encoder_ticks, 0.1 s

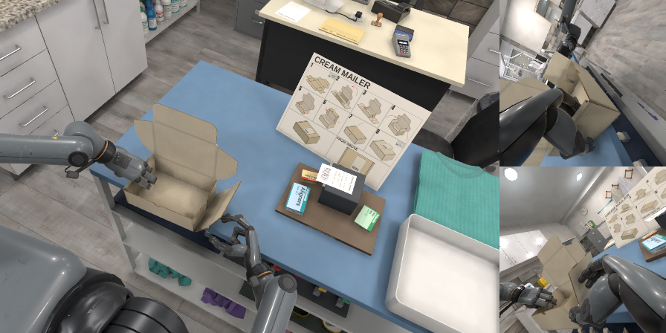R joints -20 26 4 100 124 -52 -25, 436 -202 948, 13 98 -15, 98 -10 20, 46, tips 17 16 124, 26 78 125, 6 78 124, -13 40 67. L joints 35 55 -63 107 73 -32 -53, 525 85 902, 35 -8 -93, 5 100 -6, 35, tips 17 -21 124, 26 -72 124, 6 -72 125, -13 -40 66. Torso joints 787. Base. Camera 15 -315 1767, 62 10 -78, 31 -94 12
1818,2344,2089,3183,3460,1461,1759,46,17,16,124,26,78,125,6,78,124,-13,40,67,2451,2677,1327,3262,2883,1681,1451,35,17,-21,124,26,-72,124,6,-72,125,-13,-40,66,787,0,0,2048

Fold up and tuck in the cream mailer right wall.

1854,2365,2075,3189,3430,1439,1729,47,17,15,124,26,78,125,6,78,125,-13,40,67,2456,2667,1321,3241,2902,1674,1437,35,17,-21,123,26,-72,124,6,-72,125,-13,-40,71,787,0,0,2048
